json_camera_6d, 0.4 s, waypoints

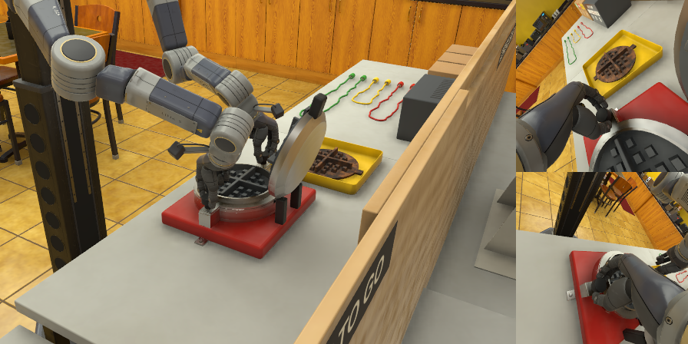R -108 57 1123, -3 88 47, -36 -45 82, 28, tips 15 26 124, 24 68 126, 7 69 125, -10 40 66, -22 40 59. L 17 -44 1321, -2 88 47, -55 38 -74, 26, tips 15 -25 124, 24 -65 125, 6 -67 126, -10 -40 66, -21 -39 59. Base. Camera 1484, 3 -88 -47
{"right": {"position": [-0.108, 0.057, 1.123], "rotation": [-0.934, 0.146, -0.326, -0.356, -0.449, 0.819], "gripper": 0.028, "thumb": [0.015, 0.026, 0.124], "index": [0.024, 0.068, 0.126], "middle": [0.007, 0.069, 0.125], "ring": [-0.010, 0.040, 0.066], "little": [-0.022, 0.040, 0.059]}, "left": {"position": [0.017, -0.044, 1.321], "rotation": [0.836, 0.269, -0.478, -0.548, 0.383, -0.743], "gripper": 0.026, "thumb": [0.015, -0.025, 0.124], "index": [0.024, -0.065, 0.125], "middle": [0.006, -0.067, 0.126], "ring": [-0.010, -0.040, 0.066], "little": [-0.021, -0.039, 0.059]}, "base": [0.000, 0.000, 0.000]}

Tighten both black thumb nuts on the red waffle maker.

{"right": {"position": [-0.112, 0.058, 1.122], "rotation": [-0.903, -0.225, 0.366, 0.428, -0.412, 0.804], "gripper": 0.008, "thumb": [0.019, 0.055, 0.114], "index": [0.022, 0.050, 0.120], "middle": [0.005, 0.052, 0.120], "ring": [-0.010, 0.040, 0.063], "little": [-0.020, 0.040, 0.056]}, "left": {"position": [0.013, -0.045, 1.321], "rotation": [0.185, 0.468, -0.864, -0.982, 0.063, -0.176], "gripper": 0.008, "thumb": [0.017, -0.054, 0.114], "index": [0.022, -0.053, 0.121], "middle": [0.006, -0.053, 0.119], "ring": [-0.009, -0.040, 0.060], "little": [-0.021, -0.040, 0.055]}, "base": [0.000, 0.000, 0.000]}
